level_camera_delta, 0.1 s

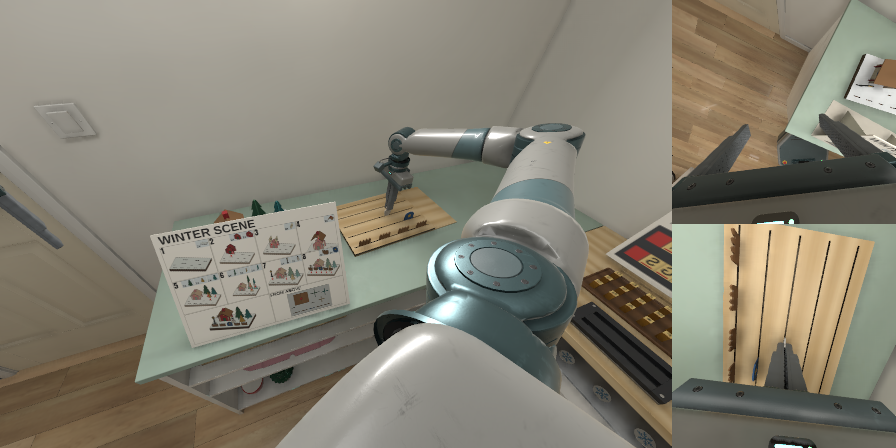R 207 565 679, 0 100 0, -38 0 93, 2. L -571 320 227, 0 100 -1, 61 1 79, 128. Base. Head -47 44. Camera 629, 0 70 72, 100 0 0

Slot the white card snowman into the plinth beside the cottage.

R477465493500499500498 L500500500 B500500500 E501500
